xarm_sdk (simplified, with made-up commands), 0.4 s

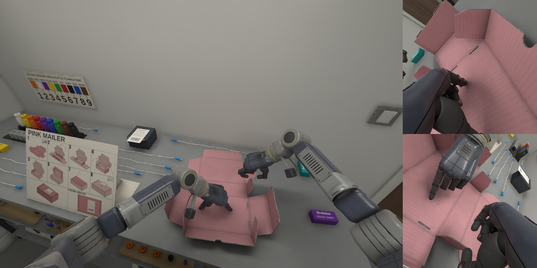R 605 -133 946, 10 -6 -99, 0 100 -6, 19, tips 17 23 106, 17 70 107, 6 44 74, -10 41 66, -22 39 59. L 504 3 862, 15 1 -99, -8 100 0, 73, tips 15 13 123, 15 -105 124, 7 -44 74, -10 -40 66, -21 -39 59. Base. Head 7 38. Camera 117 10 1534, 78 10 -61, 13 -99 0
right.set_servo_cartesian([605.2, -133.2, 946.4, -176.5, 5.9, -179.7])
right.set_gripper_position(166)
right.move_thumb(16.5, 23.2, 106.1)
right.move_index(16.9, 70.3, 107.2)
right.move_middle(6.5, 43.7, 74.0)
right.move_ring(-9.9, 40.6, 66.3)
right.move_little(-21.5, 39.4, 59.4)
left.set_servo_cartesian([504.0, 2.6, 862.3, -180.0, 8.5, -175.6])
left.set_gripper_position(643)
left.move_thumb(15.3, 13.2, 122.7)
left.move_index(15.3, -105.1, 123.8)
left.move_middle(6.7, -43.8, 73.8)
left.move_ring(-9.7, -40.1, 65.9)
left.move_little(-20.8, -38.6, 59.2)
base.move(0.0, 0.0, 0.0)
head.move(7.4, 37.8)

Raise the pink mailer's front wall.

right.set_servo_cartesian([619.1, -133.5, 923.3, -176.9, 5.9, -179.5])
right.move_thumb(16.6, 23.2, 105.8)
right.move_index(16.5, 70.3, 107.1)
right.move_middle(6.5, 43.0, 74.0)
right.move_ring(-9.9, 40.7, 66.5)
right.move_little(-21.3, 39.3, 58.8)
left.set_servo_cartesian([501.9, 4.9, 850.3, -180.1, 8.0, -176.1])
left.set_gripper_position(510)
left.move_thumb(17.2, 5.7, 125.5)
left.move_index(18.4, -106.2, 122.7)
left.move_middle(6.7, -43.8, 73.9)
left.move_ring(-9.5, -40.2, 66.2)
left.move_little(-20.5, -38.7, 59.4)
